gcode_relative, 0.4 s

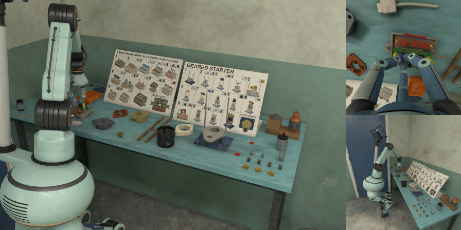R 364 230 76, -6 -1 -100, 37 93 -3, 0, tips 0 -7 147, 6 3 147, -5 3 144. Base. Camera -875 -868 783, 81 38 -44, 43 -90 1

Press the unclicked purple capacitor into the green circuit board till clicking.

G91 G1 X0.2 Y0.1 Z54.0
M100 (middle) 0.4 -1.0 0.6
